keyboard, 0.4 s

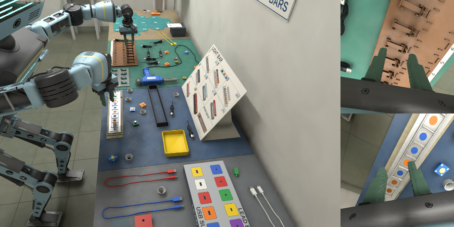R -265 685 853, 0 100 -1, 64 1 77, 36. L -246 680 1475, 1 100 0, -95 1 -32, 36. Base. Camera 770, 3 66 75, 100 -4 0

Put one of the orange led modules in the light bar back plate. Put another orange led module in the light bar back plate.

B 64 63 -4.2
